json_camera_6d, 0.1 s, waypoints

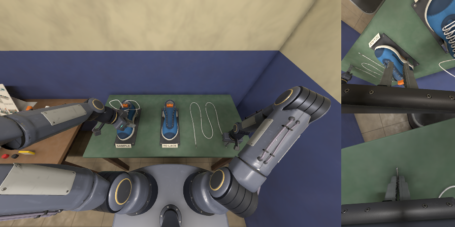R 401 217 820, 0 59 81, -99 -12 9, 4. L -210 57 615, 38 32 87, -65 -57 49, 20. Base. Head 0 54. Camera 804, 0 -59 -81
{"right": {"position": [0.401, 0.217, 0.820], "rotation": [-0.152, 0.799, -0.581, -0.988, -0.123, 0.090], "gripper": 0.004}, "left": {"position": [-0.210, 0.057, 0.615], "rotation": [-0.655, 0.756, 0.009, -0.654, -0.572, 0.495], "gripper": 0.020}, "base": [0.000, 0.000, 0.000], "head": [0.000, 0.942]}

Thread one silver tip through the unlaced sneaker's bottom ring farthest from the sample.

{"right": {"position": [0.382, 0.201, 0.800], "rotation": [-0.152, 0.800, -0.581, -0.988, -0.123, 0.090], "gripper": 0.000}, "left": {"position": [-0.210, 0.057, 0.615], "rotation": [-0.651, 0.759, 0.004, -0.659, -0.568, 0.492], "gripper": 0.020}, "base": [0.000, 0.000, 0.000], "head": [-0.006, 0.942]}
